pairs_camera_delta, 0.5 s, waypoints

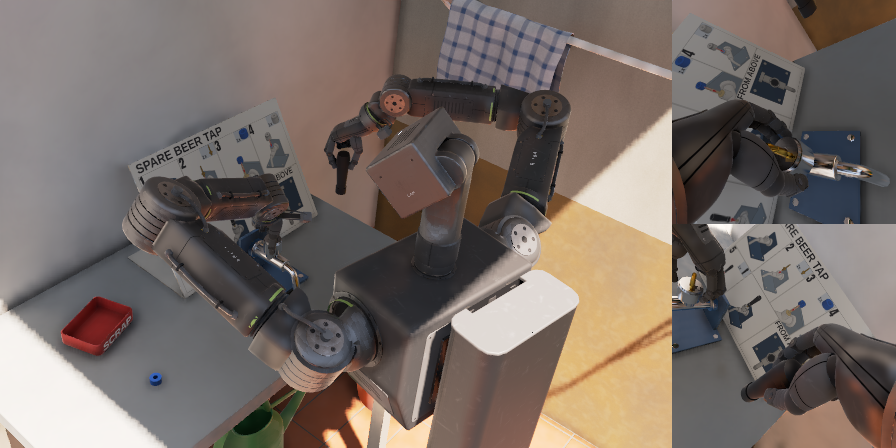R 15 -131 1688, -7 80 60, -97 -19 14, 21, tips 14 22 104, 20 56 105, 5 55 105, -9 35 47, -18 35 43. L -132 36 1617, -7 81 59, 2 59 -81, 41, tips 13 -12 105, 20 -66 105, 5 -66 105, -9 -35 54, -19 -33 48. Base. Camera 1130, 6 -80 -60

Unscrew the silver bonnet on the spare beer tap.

R: position x=+0 y=+0 z=+0 grip=-15 thumb thumb_x=+1 thumb_y=+14 thumb_z=-4 index index_x=+0 index_y=-6 index_z=-1 middle middle_x=+0 middle_y=-5 middle_z=-2 ring ring_x=+0 ring_y=+0 ring_z=+0 little little_x=+0 little_y=+0 little_z=+0 | L: position x=+1 y=-2 z=+1 rotation rx=-3.0 ry=+48.1 rz=+35.1 thumb thumb_x=+0 thumb_y=+0 thumb_z=+0 index index_x=+0 index_y=+0 index_z=+0 middle middle_x=+0 middle_y=+0 middle_z=+0 ring ring_x=+0 ring_y=+1 ring_z=+2 little little_x=+0 little_y=+0 little_z=+1 | base forward=+0 left=+0 turn_left=+0.0
